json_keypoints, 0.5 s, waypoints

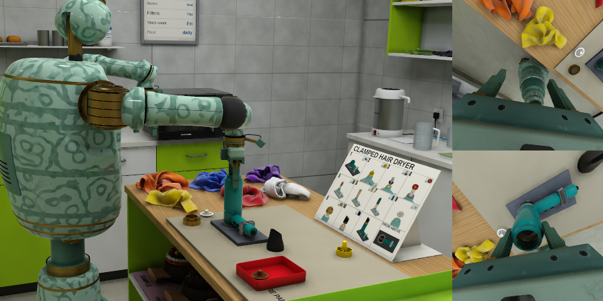R 517 -97 167, 1 0 -100, -41 -91 -1, 59. L 375 270 286, 0 0 -100, 26 -96 0, 86. Base. Camera -486 -1582 647, 54 82 -21, 84 -54 3
{"right": {"points": [515.9, -97.8, 287.0, 532.8, -61.4, 167.3, 500.5, -133.2, 166.8]}, "left": {"points": [375.4, 269.9, 406.3, 389.0, 219.0, 286.2, 361.1, 320.9, 286.3]}, "base": [0.0, 0.0, 0.000]}

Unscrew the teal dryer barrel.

{"right": {"points": [518.1, -96.6, 287.3, 496.6, -72.1, 167.3, 538.1, -122.0, 167.2]}, "left": {"points": [375.9, 270.3, 405.7, 389.4, 219.3, 285.7, 361.5, 321.2, 285.7]}, "base": [0.2, 0.0, 0.000]}
